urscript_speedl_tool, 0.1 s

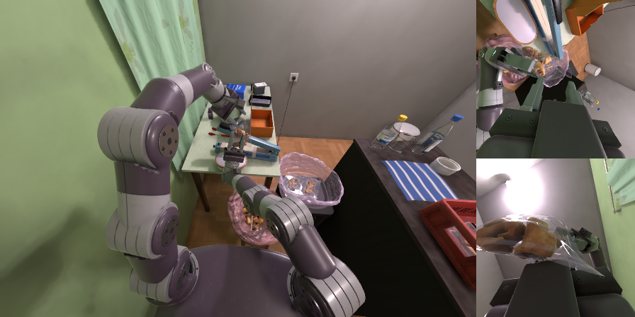R -1 452 542, 20 -91 36, -98 -22 -2, 39. L 0 362 546, 44 81 38, 61 -58 53, 46. Base. Head 5 48. Camera 1500, 0 74 67, 100 0 0

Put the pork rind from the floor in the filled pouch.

speedl(in_tool([0.000, 0.000, 0.000, 0.00, 0.00, 0.00]), a=5) # right
rq_move(153) # right
speedl(in_tool([-0.008, 0.013, -0.049, 0.00, 0.00, 0.00]), a=5) # left
rq_move(131) # left
set_base([0.000, 0.000, 0.00])
set_head([0.00, 0.00])
